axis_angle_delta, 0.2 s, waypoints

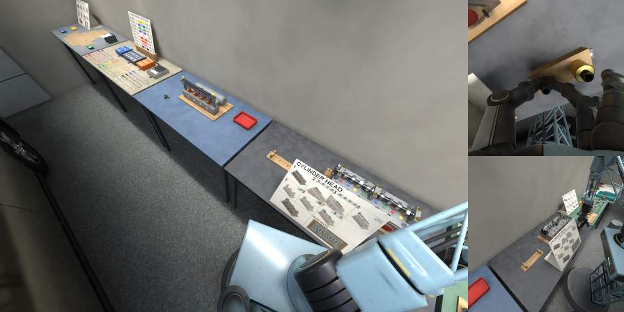R 287 -423 62, 0 0 -100, -78 -63 0, 18, tips 0 -22 175, 30 108 169, 0 19 178, -30 107 170. Base. Camera 8 228 938, 54 20 -82, 35 -94 0

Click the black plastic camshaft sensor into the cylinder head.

position: 0.0 0.0 0.2; gripper: 0.3; thumb: 0.0 2.7 -1.3; index: 0.0 -0.8 0.5; middle: 0.0 -4.4 -2.5; ring: 0.0 -0.8 0.5
base: 0.0 0.0 0.0
